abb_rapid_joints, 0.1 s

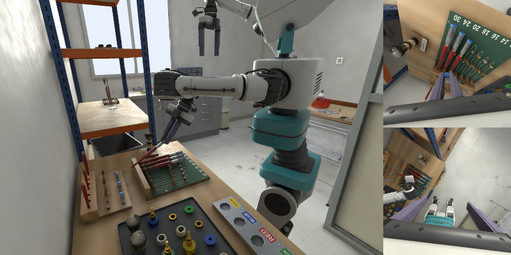R joints 146 -4 -123 44 152 -111 42, 440 -27 1338, 0 0 -100, 0 -100 0, 128. L joints 95 44 -107 115 63 -98 -11, 475 296 950, 28 47 -84, -94 -5 -34, 15. Torso joints 397. Base. Camera -148 869 1316, 59 -73 -34, -78 -62 -2
T_ROB_R: MoveAbsJ [146.2,-3.8,-122.8,43.6,151.9,-111.1,42.2], vmax, fine, tool0;
T_ROB_R: g_MoveTo 128.0;
T_ROB_L: MoveAbsJ [95.3,44.1,-107.0,114.8,62.6,-98.0,-10.6], vmax, fine, tool0;
T_ROB_L: g_MoveTo 15.3;
Set_torso [397.5];
Set_base [0.0,0.0,0.0];

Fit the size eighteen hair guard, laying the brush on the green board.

T_ROB_R: MoveAbsJ [146.2,-3.7,-122.8,43.7,151.9,-111.1,42.2], vmax, fine, tool0;
T_ROB_L: MoveAbsJ [93.3,39.2,-109.6,115.5,61.9,-100.6,-12.5], vmax, fine, tool0;
T_ROB_L: g_MoveTo 0.0;
